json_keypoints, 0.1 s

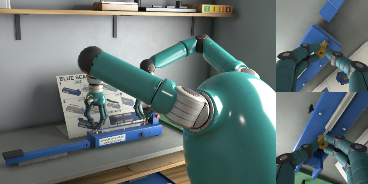R 472 -103 95, 3 1 -100, 96 27 3, 8, tips 0 -14 144, 12 12 146, -12 10 146. L 552 133 97, 0 0 -100, 96 27 0, 8, tips 0 14 145, 12 -11 146, -12 -12 146. Base. Camera -426 1055 578, 61 -75 -24, -77 -64 2
{"right": {"points": [467.7, -103.5, 215.4, 458.2, -106.4, 95.0, 485.4, -98.7, 96.0], "thumb": [0.0, -14.2, 144.4], "index": [11.5, 12.2, 146.0], "middle": [-11.5, 10.1, 145.9]}, "left": {"points": [552.8, 132.6, 216.6, 565.9, 136.7, 96.6, 538.7, 129.0, 96.7], "thumb": [0.0, 14.2, 145.2], "index": [11.5, -10.7, 145.5], "middle": [-11.5, -11.6, 145.9]}, "base": [0.0, 0.0, 0.000]}

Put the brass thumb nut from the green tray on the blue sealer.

{"right": {"points": [466.7, -104.4, 212.3, 462.3, -105.2, 92.0, 481.5, -99.7, 92.9], "thumb": [0.0, 4.2, 135.8], "index": [11.5, -2.2, 140.1], "middle": [-11.5, -3.9, 139.9]}, "left": {"points": [552.8, 132.2, 213.6, 561.9, 135.6, 93.6, 542.7, 130.1, 93.7], "thumb": [0.0, -4.8, 136.4], "index": [11.5, 3.8, 138.9], "middle": [-11.5, 5.0, 138.2]}, "base": [-0.1, 0.0, 0.000]}
